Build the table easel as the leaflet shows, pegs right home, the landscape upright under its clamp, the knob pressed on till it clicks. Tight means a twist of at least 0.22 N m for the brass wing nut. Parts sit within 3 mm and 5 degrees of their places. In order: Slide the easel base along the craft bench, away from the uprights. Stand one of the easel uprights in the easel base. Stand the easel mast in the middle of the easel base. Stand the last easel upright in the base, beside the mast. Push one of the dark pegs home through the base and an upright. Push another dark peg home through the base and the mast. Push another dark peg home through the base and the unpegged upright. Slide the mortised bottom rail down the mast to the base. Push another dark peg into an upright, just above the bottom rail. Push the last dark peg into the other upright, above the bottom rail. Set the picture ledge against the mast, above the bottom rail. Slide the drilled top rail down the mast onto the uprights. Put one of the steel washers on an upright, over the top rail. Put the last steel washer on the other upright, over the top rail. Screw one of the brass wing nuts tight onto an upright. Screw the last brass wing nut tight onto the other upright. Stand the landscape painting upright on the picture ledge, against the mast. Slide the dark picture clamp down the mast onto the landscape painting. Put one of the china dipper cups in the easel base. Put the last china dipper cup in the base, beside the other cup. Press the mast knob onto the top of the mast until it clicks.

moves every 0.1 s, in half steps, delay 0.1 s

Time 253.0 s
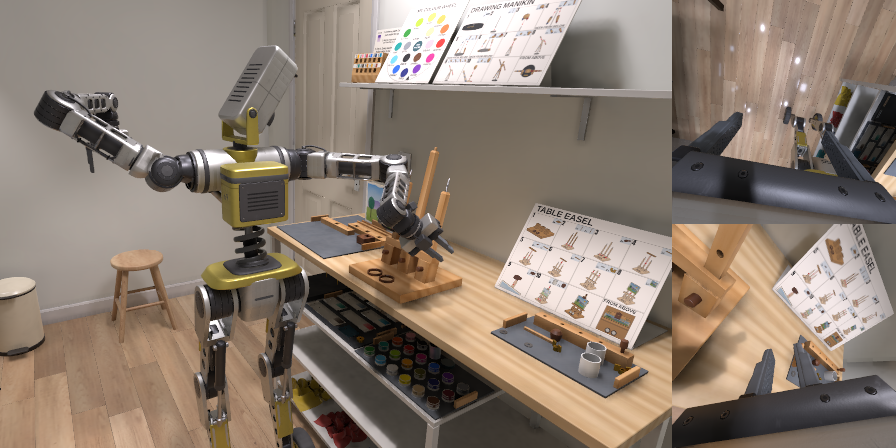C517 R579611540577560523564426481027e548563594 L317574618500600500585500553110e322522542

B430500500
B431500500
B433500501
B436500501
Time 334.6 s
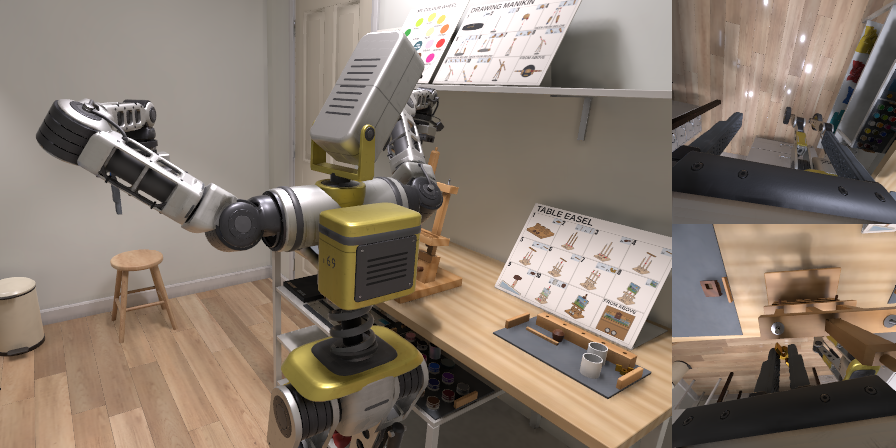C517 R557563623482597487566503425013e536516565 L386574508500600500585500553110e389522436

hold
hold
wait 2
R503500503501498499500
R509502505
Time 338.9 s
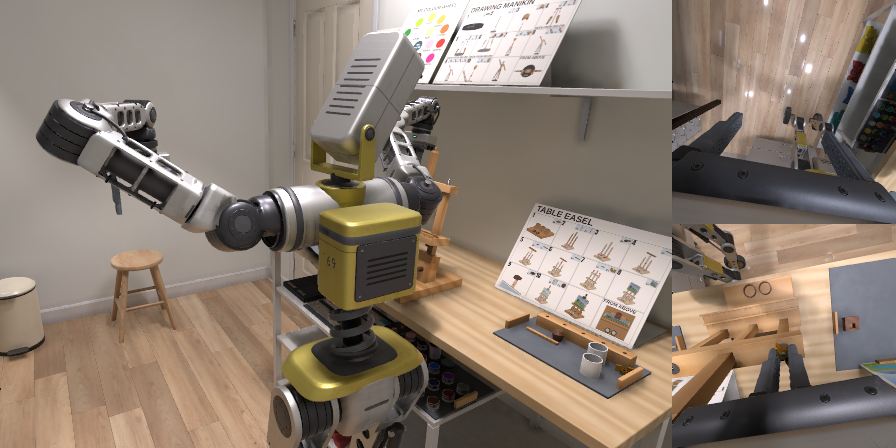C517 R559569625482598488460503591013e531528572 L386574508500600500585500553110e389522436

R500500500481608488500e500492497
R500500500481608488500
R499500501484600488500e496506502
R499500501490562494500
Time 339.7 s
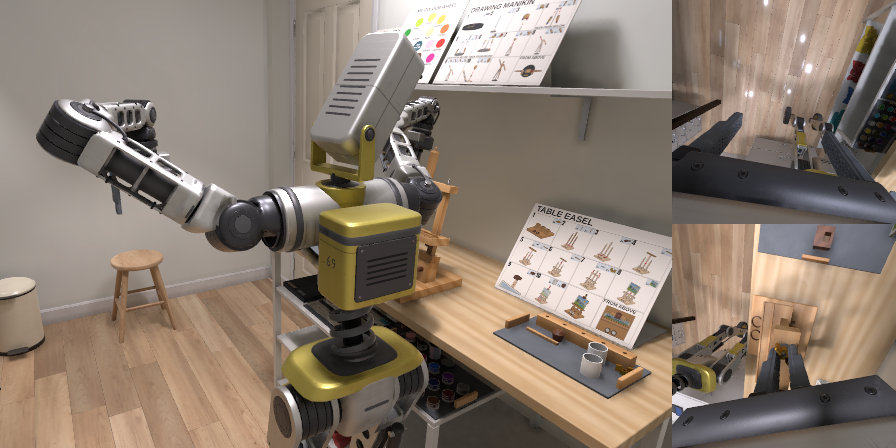C517 R559569625482598489555519581013e530528572 L386574508500600500585500553110e389522436

hold
hold
hold
R501500501501492501500
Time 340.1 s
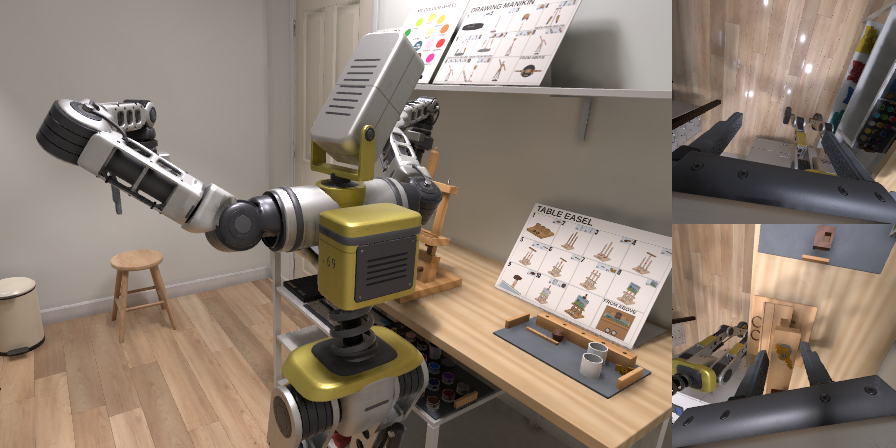C517 R559569625482598489555519581044e530528572 L386574508500600500585500553110e389522436

R501498501509458505500
R501496499515420508500e504488496
R501496499518402510500
R500498500519398512500
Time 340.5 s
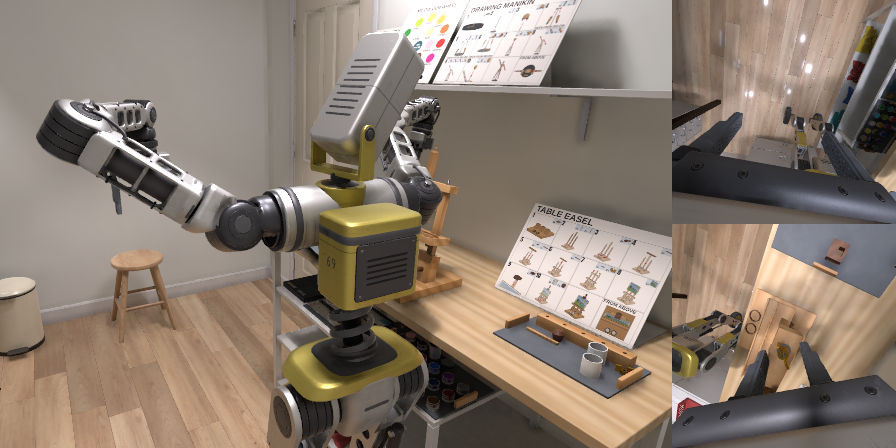C517 R559569625482598489517514597044e531527571 L386574508500600500585500553110e389522436

R500500500519400512500e507486493
R499500501518400510500
R500500500518400510500e510486495
R500500500519398512500
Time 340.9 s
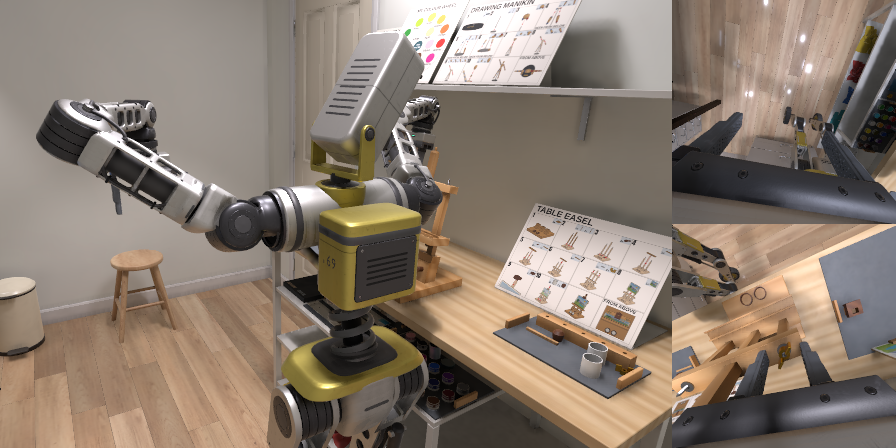C517 R559569625482598489444499583044e533524570 L386574508500600500585500553110e389522436

R500500500519398512500
R500500500518400510500e511488494
R500500500518400510500
R500500500518398513500
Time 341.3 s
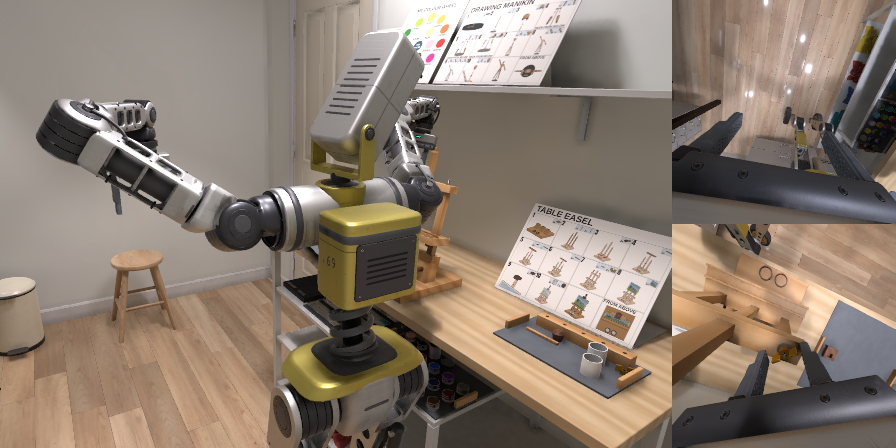C517 R559569625482598489403485520044e534521568 L386574508500600500585500553110e389522436

R500500500519398512500e515484492
R500500500519400512500
R501500499518400510500
R500500500516406509460e514490494
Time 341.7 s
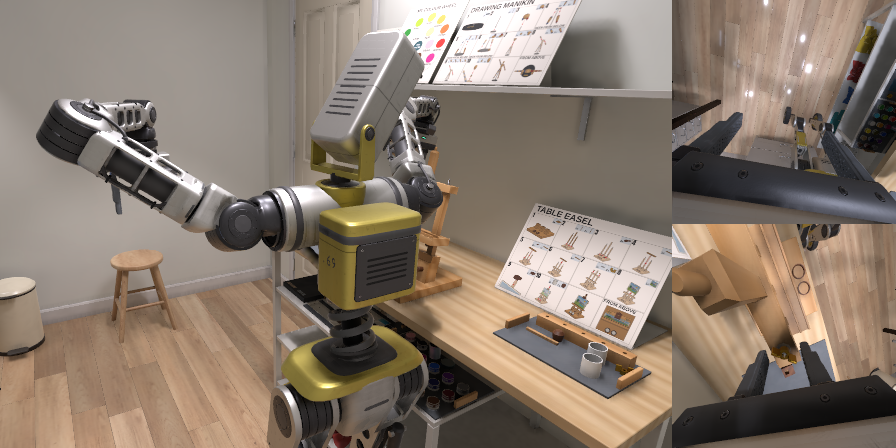C517 R559569625482598489419479445044e537519567 L386574508500600500585500553110e389522436

R499500501510442506460
R500498500504480504460
R500500500501498501487
R500500500499508499500
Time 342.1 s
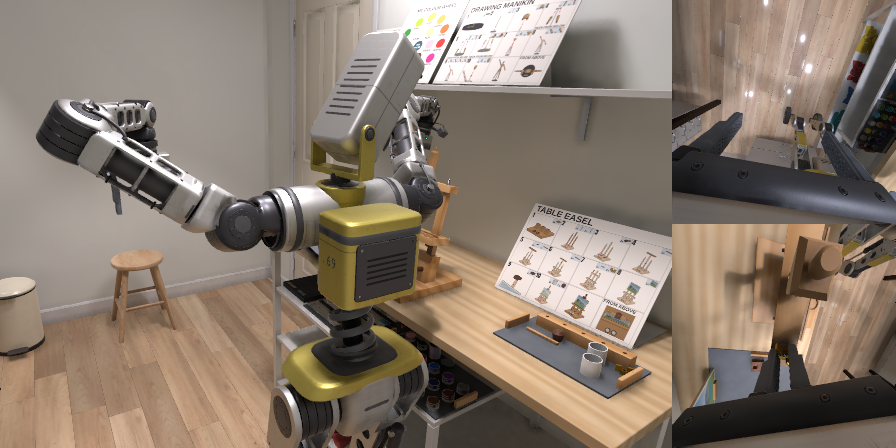C517 R559569625482598489445480419013e539517566 L386574508500600500585500553110e389522436

R500500500491544495500
R500500500485582490500
R500500500481598488500e486510506
R500500500481602488500
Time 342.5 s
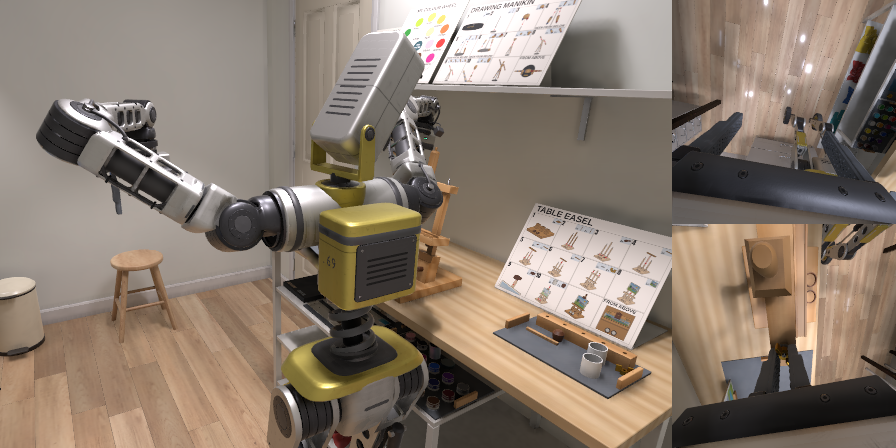C517 R559569625482598489416479450013e536519568 L386574508500600500585500553110e389521436

R500500500481602488500
R499500499481602488500e490512505
R500500500482602487500
R500500500482602490500
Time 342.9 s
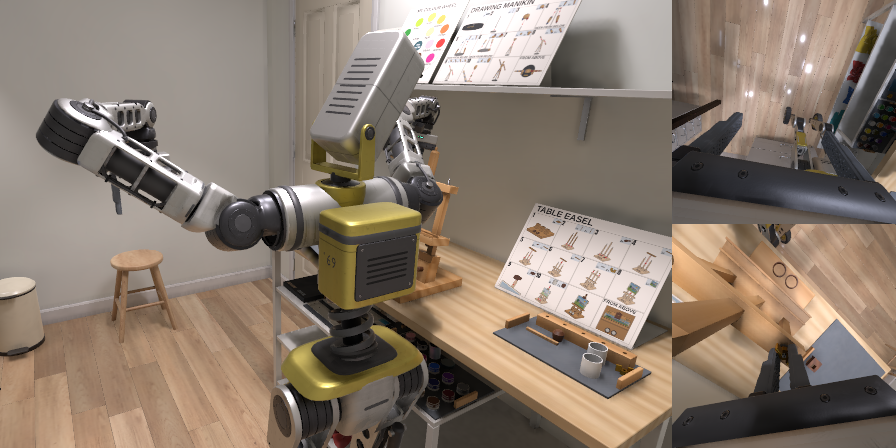C517 R559569625482598488405486526013e534522569 L386574508500600500585500553110e389522436

R500500500482602490500e492510506
R500500500481602488500
R500500500481602488500e493510505
R499500501482602487500
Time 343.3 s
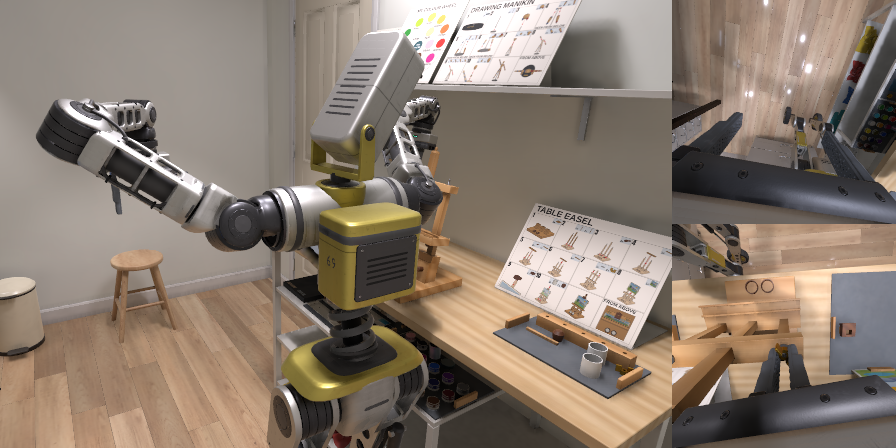C517 R559569625482598489450501587013e532525571 L386574508500600500585500553110e389522436

R500500500482602487500
R500500500482602490500e495508503
R500500500482602490500
R500500500484596488500e496504502
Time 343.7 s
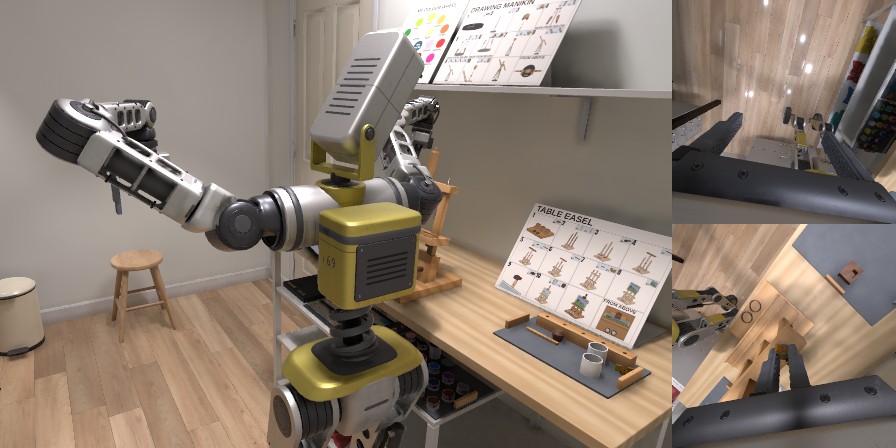C517 R559569625482598489525516596013e530528572 L386574508500600500585500553110e389522436

R500500500490560494500
R500500500497520497500
hold
hold
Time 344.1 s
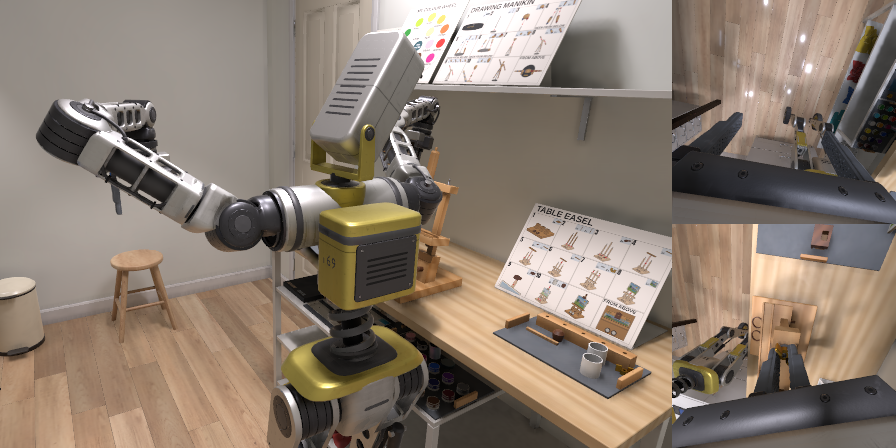C517 R559569625482598489558520579013e530528572 L386574508500600500585500553110e389522436

R500500500500500500531
hold
hold
hold
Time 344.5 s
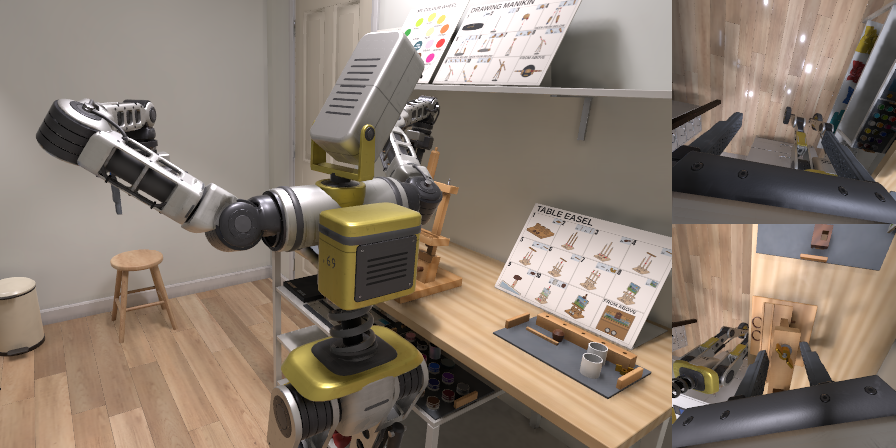C517 R559569625482598489558520579044e530528572 L386574508500600500585500553110e389522436

R500500500504478501500
R500500500512438508500e505488494
R500500500516408512500
R501500501519400512500
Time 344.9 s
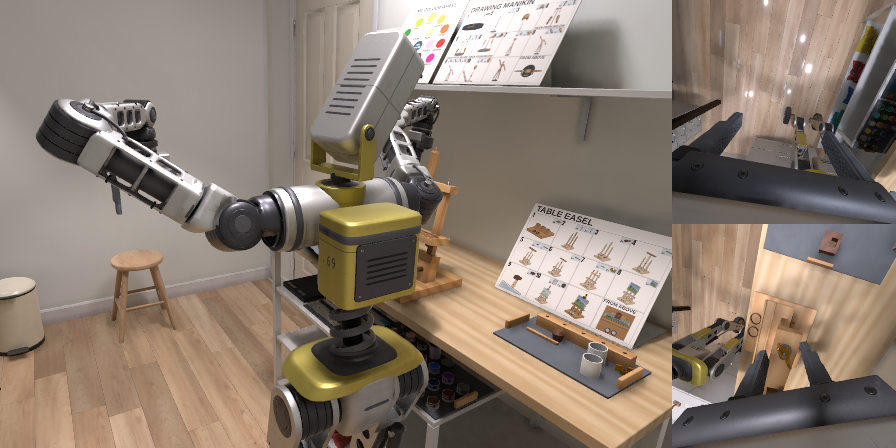C517 R559569625482598489530516594044e531526571 L386574508500600500585500553110e389522436

R500500500519400512500e507486493
R500500500518398510500
R500500500518398510500
R500500500519400512500e509486492
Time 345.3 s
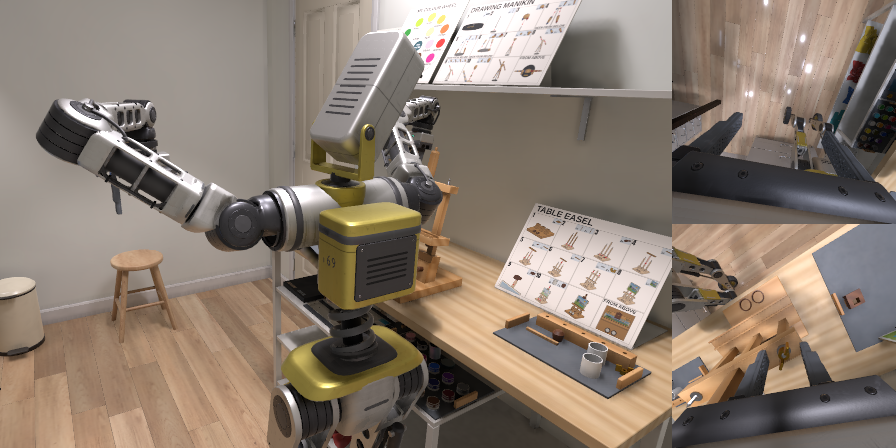C517 R559569625482598489455502589044e532524570 L386574508500600500585500553110e389522436

R500498500519400512500
R501498499519398512500e512486492
R500500500519398512500
R500500500518400510500e512486492
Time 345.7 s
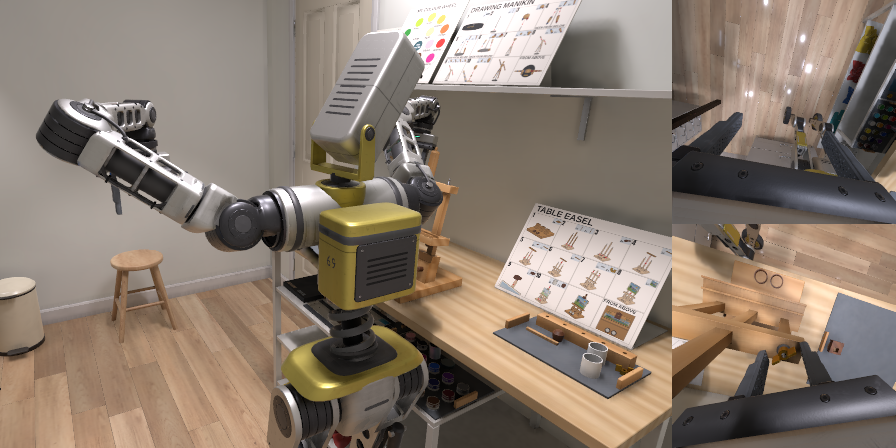C517 R559569625482598489406486532044e535521568 L386574508500600500585500553110e389522436

R500500500518400510500
R500500500519398512500
R500500500519398512500e515486492
R500500500518400510500
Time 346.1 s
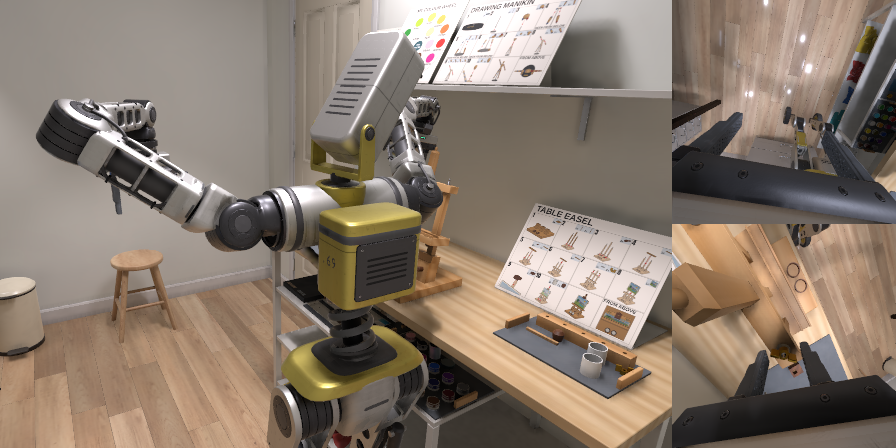C517 R559569625482598489413479456044e538518566 L386574508500600500585500553110e389522436

R500500500513422509460
R500500500507462504460
R500500500501492501474
hold
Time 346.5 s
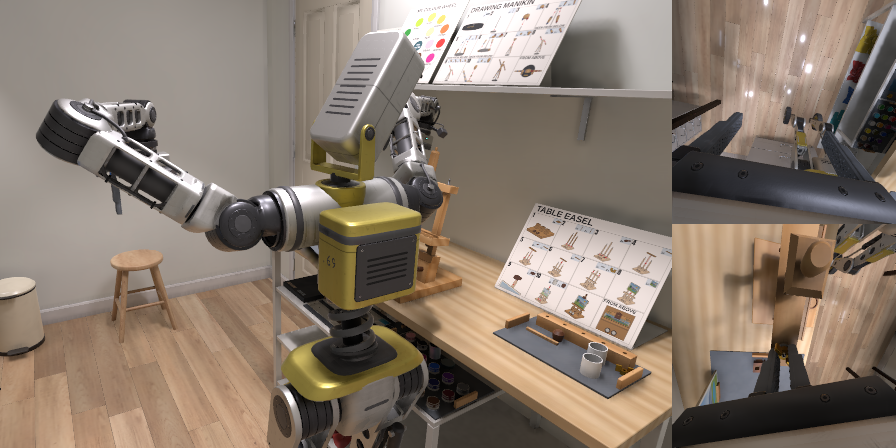C517 R559569625482598489443480420013e539517566 L386574508500600500585500553110e389522436

R500500500496524496500
R500500500488564492500
R500500500482592490500
R500500500481600488500e488512505
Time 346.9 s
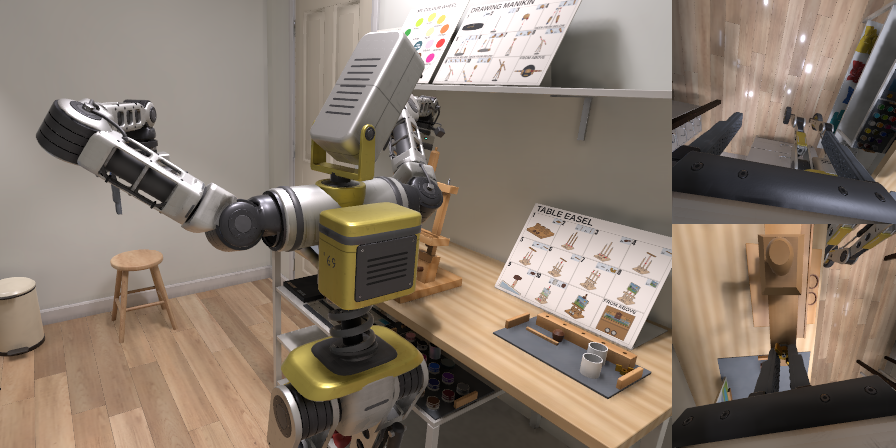C517 R559569625482598489420479444013e537519567 L386574508500600500585500553110e389522436

R500500500482600487500
R500500500482600490500
R500500500482602490500e489510506
R499500501481602488500
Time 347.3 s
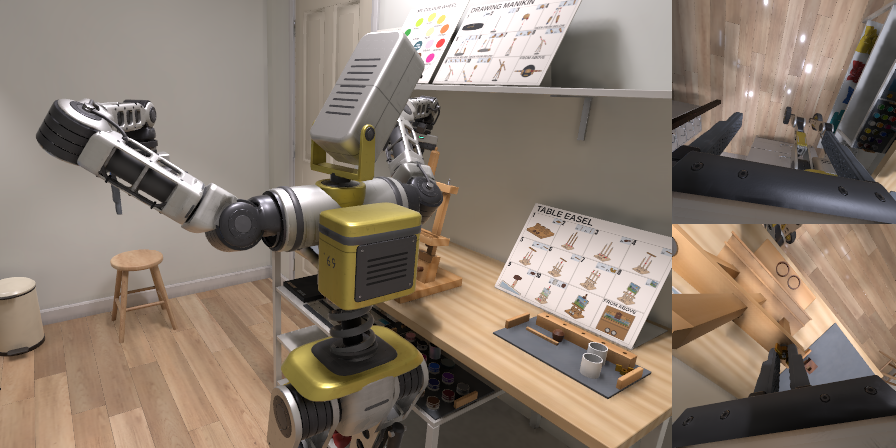C517 R559569625482598489403484518013e534522569 L386574508500600500585500553110e389522436

R499500501481600488500e492512503
R500500500484600488500
R500500500484602488500
R500500500481602488500e493510505
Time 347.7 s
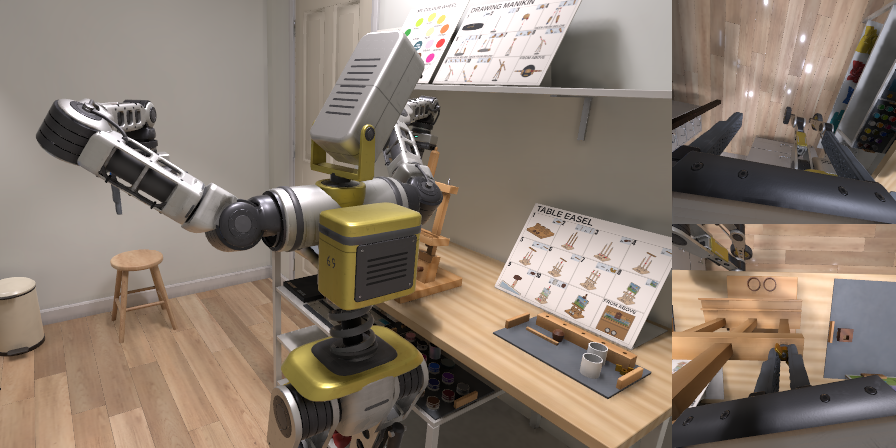C517 R559569625482598489443499582013e532525570 L386574508500600500585500553110e389522436

R499500501481602488500
R500500500484602488500
R500500500484600488500e493510505
R500500500482600490500
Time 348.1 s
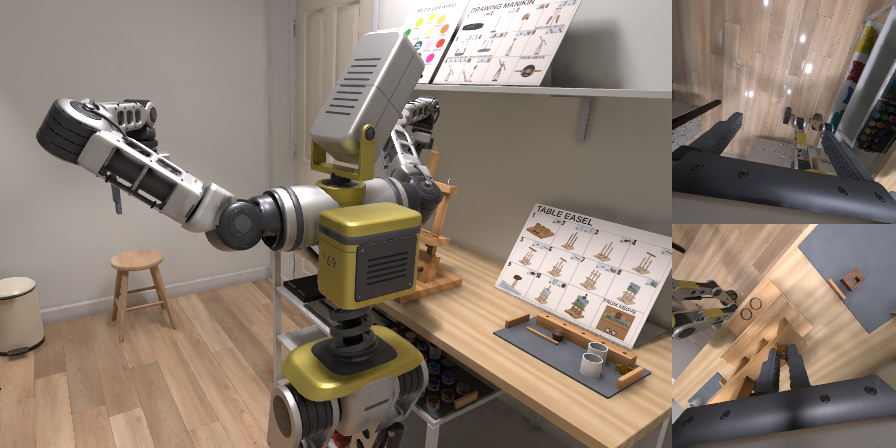C517 R559569625482598489516514598013e530527572 L386574508500600500585500553110e389522436

R501500501487578491500
R500500500494538495500
hold
hold
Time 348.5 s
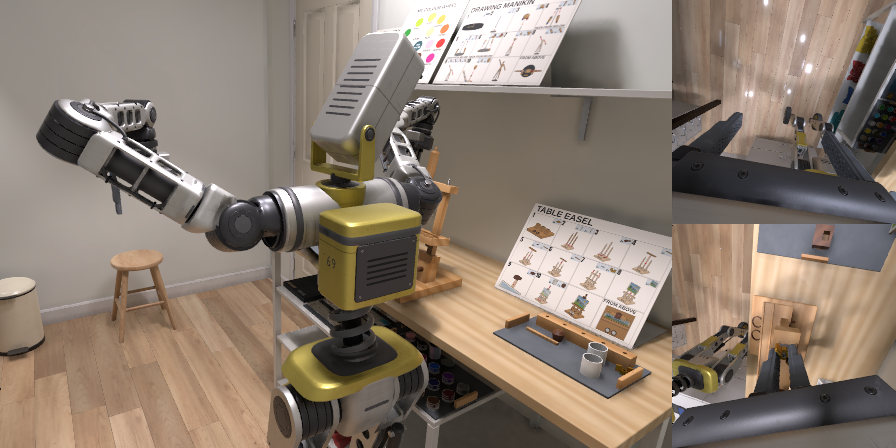C517 R559569625482598489558520579013e530529572 L386574508500600500585500553110e389522436

hold
R501500501500500500531
hold
hold
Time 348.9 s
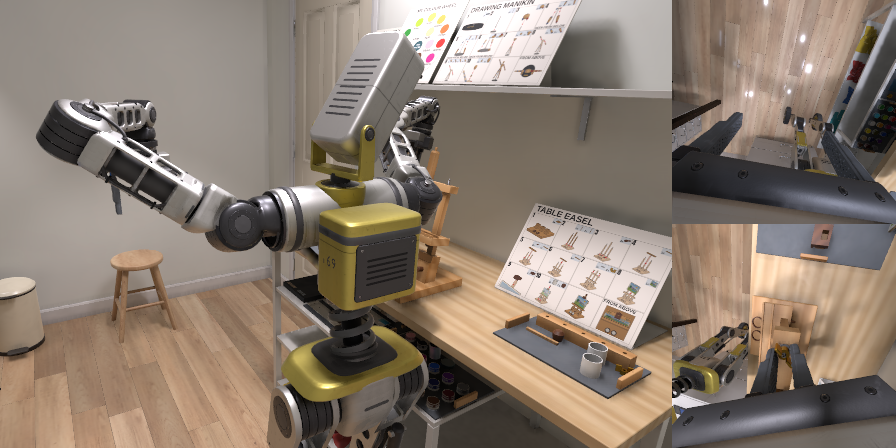C517 R559569625482598489558520579044e530529572 L386574508500600500585500553110e389522436

hold
R500500500506478502500e500492497
R500500500512436508500
R500500500516408509500e505486494
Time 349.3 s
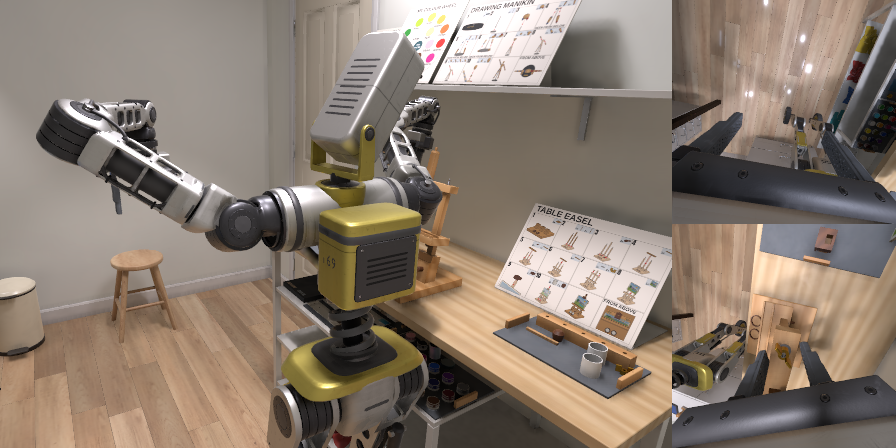C517 R559569625482598489538517591044e530528572 L386574508500600500585500553110e389522436

R500500500518400510500
R499500499519400512500
R500500500519400512500e508488494
R500500500518398510500
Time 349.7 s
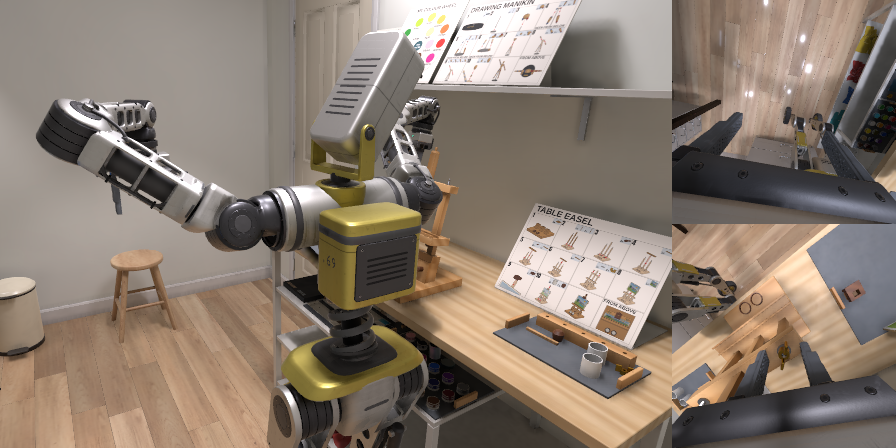C517 R559569625482598489464504593044e531525570 L386574508500600500585500553110e389522436

R500500500518398510500e511486494
R500500500518400513500
R500498500518400513500
R500500500518398510500e509486492
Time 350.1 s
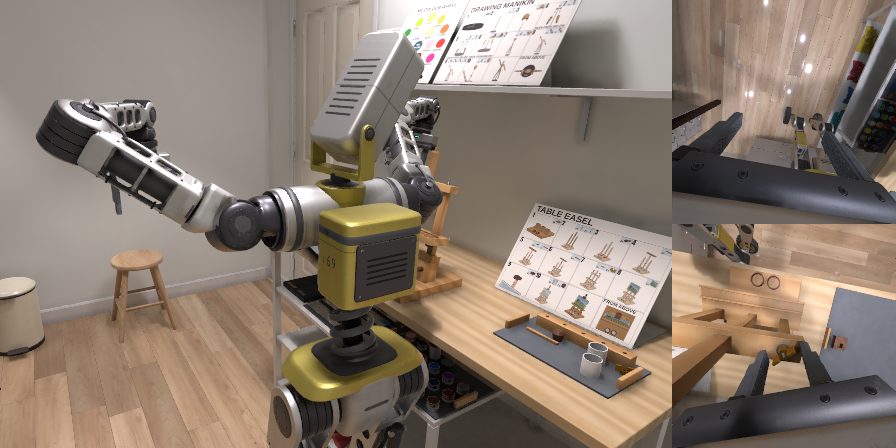C517 R559569625482598489410488541044e534522569 L386574508500600500585500553110e389522436

R500500500519398512500
R500500500519400512500
R500500500519400512500e512488492
R500500500518400510500
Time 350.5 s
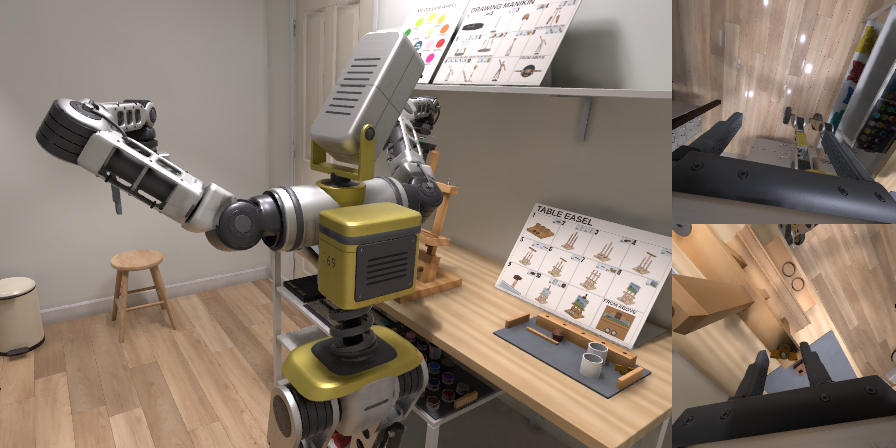C517 R559569625482598489409479465044e536519567 L386574508500600500585500553110e389522436

R500500500518400510500
R500500500515422508460e512488492
R500500500507462504460
R500500500501490501462
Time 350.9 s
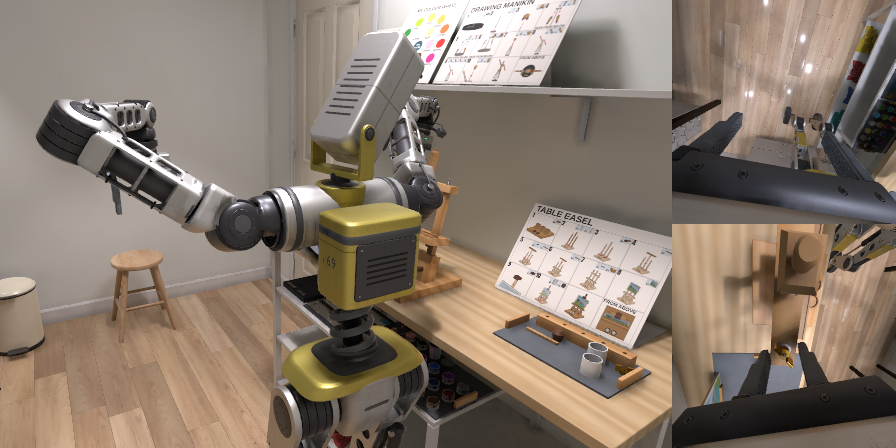C517 R559569625482598489442481421013e539517566 L386574508500600500585500553110e389522436

R500500500
hold
hold
R500500500496524499500
R500500500488564492500
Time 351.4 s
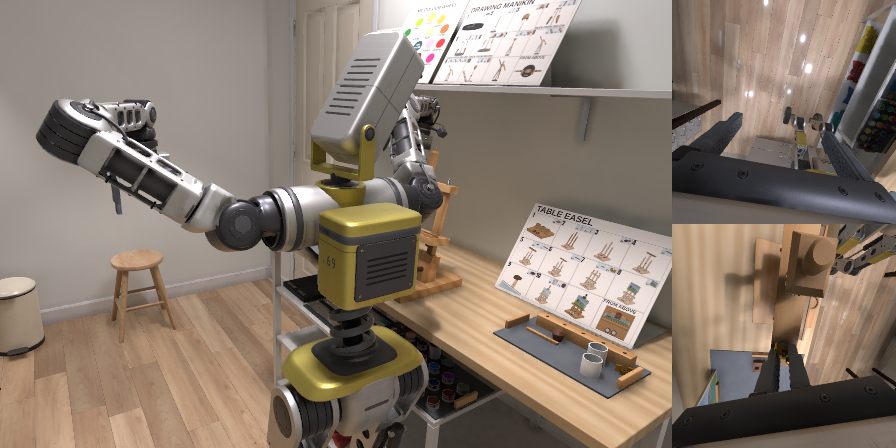C517 R559569625482598489440480422013e538518566 L386574508500600500585500553110e389522436

R500500500482592490500
R500500500482600490500e489510506
R499500499482600490500
R499500499481600488500e489510506
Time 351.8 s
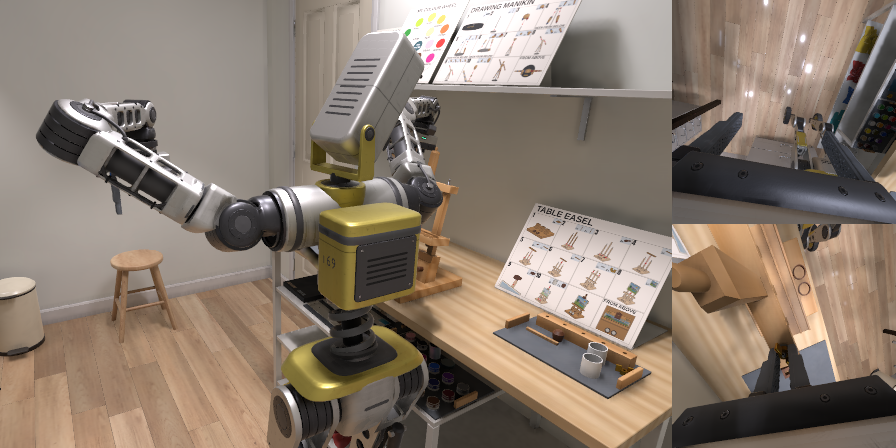C517 R559569625482598489404480479013e535521568 L386574508500600500585500553110e389522436

R499500501481602488500
R500500500482602490500
R500500500482602490500e490510505
R499500501482600490500
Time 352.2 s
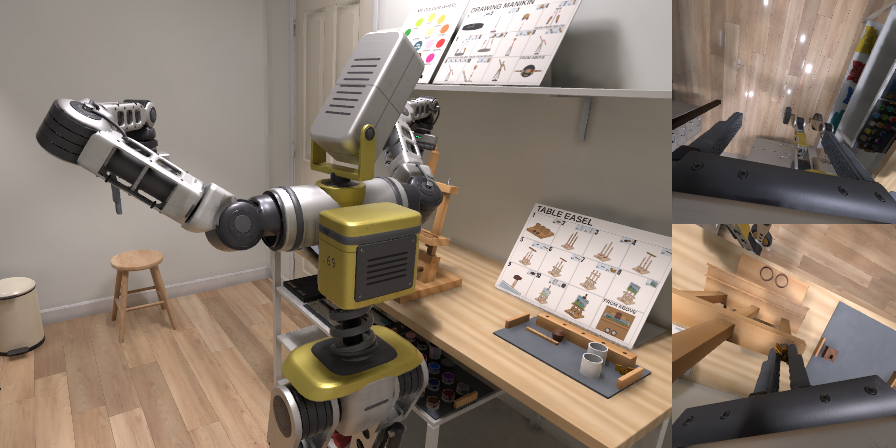C517 R559569625482598488417491554013e533523570 L386574508500600500585500553110e389521436

R499500501484600488500
R499500501484602488500e492508503
R500500500484602488500
R500500500484602488500
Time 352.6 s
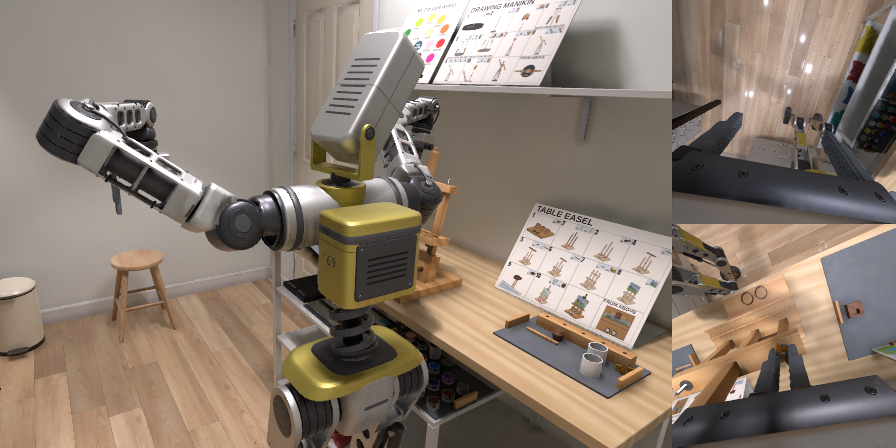C517 R559569625482598488478507597013e531526571 L386574508500600500585500553110e389522436

R501500501484602488500e493510505
R501500501484602488500
R501500501487578491500
R499500501494538495500
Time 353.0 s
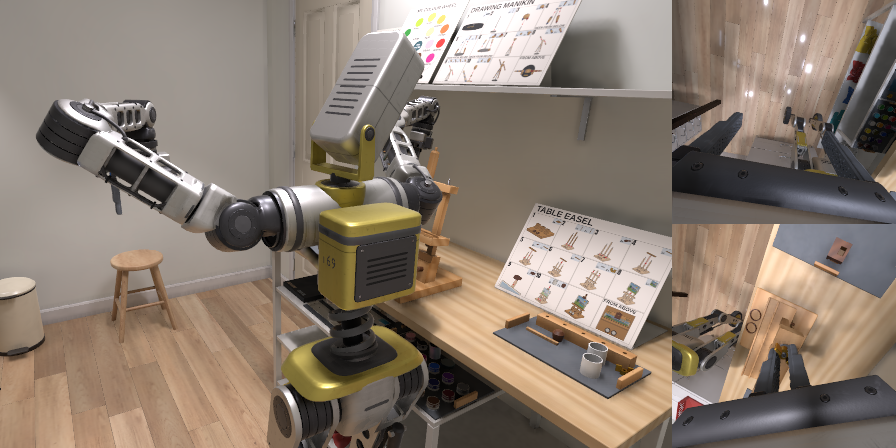C517 R559569625482598489550519584013e530529572 L386574508500600500585500553110e389522436

hold
hold
R501500501
R501500501500500500531
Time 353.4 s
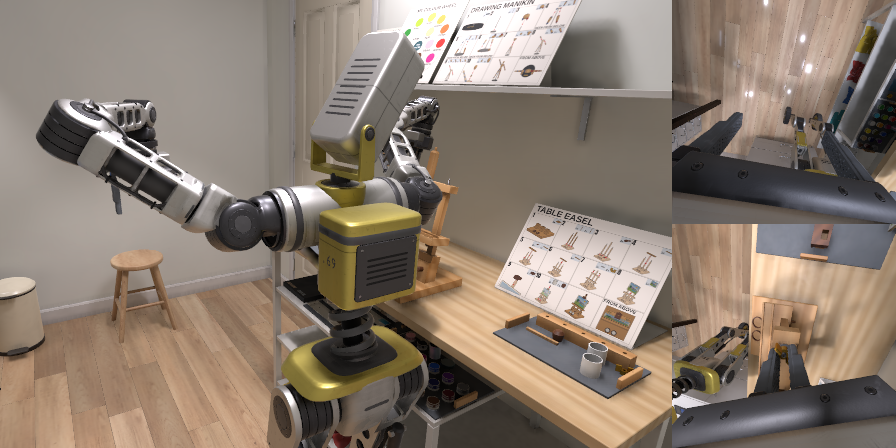C517 R559569625482598489558520579013e530529572 L386574508500600500585500553110e389522436

hold
hold
hold
R500500500506476502500e504480490
